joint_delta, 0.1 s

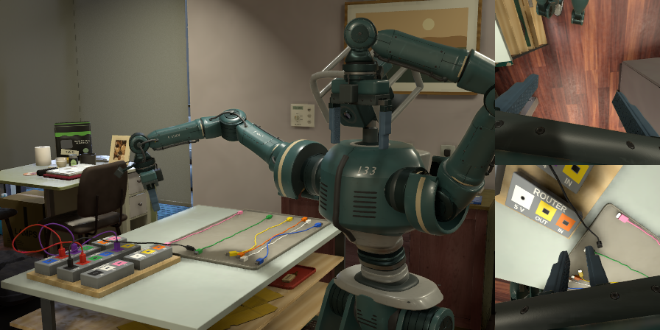R joints 12 113 -33 72 -63 91 -2, 253 -662 181, -19 10 -98, -46 -89 0, 24. L joints 163 37 -115 95 -33 109 -125, 305 178 472, 0 0 -100, 0 100 0, 110. Torso joints 428. Base. Camera 1267 926 633, -65 -74 -17, -75 67 -1

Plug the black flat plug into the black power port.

R495484431490490514434500
